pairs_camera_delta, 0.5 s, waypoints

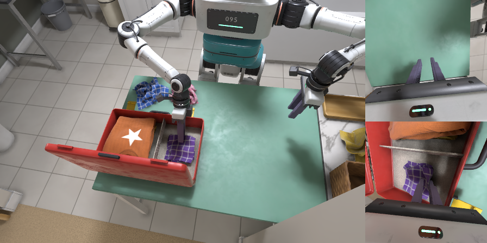R -5 71 1004, 1 83 56, 21 -55 81, 18. L 424 -40 884, -4 49 87, 19 -86 48, 30. Base. Camera 932, -9 -50 -86

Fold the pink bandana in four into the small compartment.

R: position x=+0 y=-14 z=-9 grip=+4 | L: position x=+0 y=+0 z=+0 | base forward=+0 left=+0 turn_left=+0.0
